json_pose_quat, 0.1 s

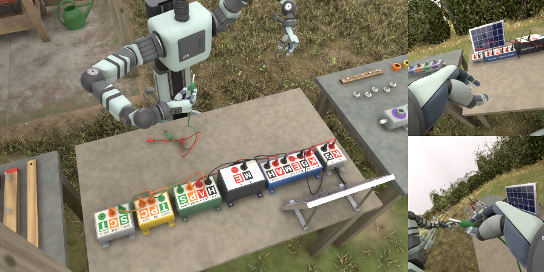R 459 -205 428, -56 83 -3, 83 56 -1, 4, tips 14 28 105, 16 50 107, 5 38 52, -9 36 47. L 347 373 254, 6 -54 -84, -99 -12 0, 14, tips 13 -21 104, 13 -58 105, 5 -37 62, -8 -34 56. Base. Camera 1137 -600 1238, -49 32 -81, 55 83 0
{"right": {"position": [0.459, -0.205, 0.428], "rotation": [0.615, -0.339, -0.633, -0.325], "gripper": 0.004, "thumb": [0.014, 0.028, 0.105], "index": [0.016, 0.050, 0.107], "middle": [0.005, 0.038, 0.052], "ring": [-0.009, 0.036, 0.047]}, "left": {"position": [0.347, 0.373, 0.254], "rotation": [0.189, 0.717, -0.637, 0.213], "gripper": 0.014, "thumb": [0.013, -0.021, 0.104], "index": [0.013, -0.058, 0.105], "middle": [0.005, -0.037, 0.062], "ring": [-0.008, -0.034, 0.056]}, "base": [0.000, 0.000, 0.000]}

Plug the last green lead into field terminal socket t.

{"right": {"position": [0.471, -0.207, 0.480], "rotation": [0.625, -0.349, -0.596, -0.363], "gripper": 0.000, "thumb": [0.018, 0.054, 0.093], "index": [0.019, 0.022, 0.093]}, "left": {"thumb": [0.013, -0.020, 0.104], "ring": [-0.008, -0.034, 0.055]}}
